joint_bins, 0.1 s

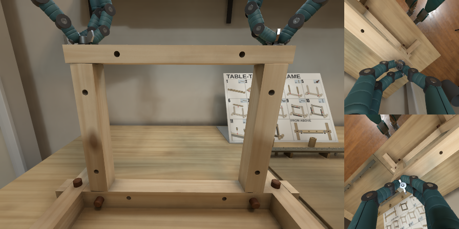R joints 128 64 -94 97 119 -89 4, 460 -162 325, 1 0 -100, 61 79 1, 3, tips 0 -11 145, 12 5 145, -12 13 147. L joints 128 61 -95 94 120 -89 8, 465 146 325, 0 0 -100, -66 75 0, 1, tips 0 9 144, 12 -16 147, -12 -3 145. Torso joints 468. Base. Head 0 15. Camera 201 0 266, 96 0 -27, 0 -100 0

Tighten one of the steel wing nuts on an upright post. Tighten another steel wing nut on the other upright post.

132 126 121 127 131 131 169 0 128 128 128 128 128 128 128 128 128 126 127 129 126 128 126 84 0 128 128 128 128 128 128 128 128 128 129 128 128 128 128 128
